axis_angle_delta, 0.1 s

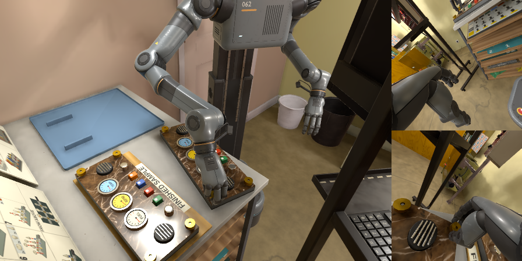R 603 -309 928, 0 -1 -100, 100 5 0, 18, tips 16 26 123, 25 61 125, 6 60 124, -14 43 56. L 251 250 842, 0 0 -100, -87 50 0, 80, tips 17 2 123, 28 -94 124, 6 -95 125, -17 -96 121. Base. Camera 1065 -492 1533, -77 20 -60, 24 97 1

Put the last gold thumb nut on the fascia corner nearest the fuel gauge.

right position: 0.1 -0.1 -0.2; rotation: 0.00 0.00 -1.00 27.2; gripper: 0.3; thumb: 0.5 3.2 -1.2; index: -0.2 -1.9 -0.7; middle: 0.0 -1.2 -0.6; ring: 0.0 0.0 0.0
left position: 0.1 0.0 0.0; gripper: 8.0; thumb: 0.0 0.0 0.0; middle: 0.0 0.1 0.0; ring: 0.0 0.0 0.0
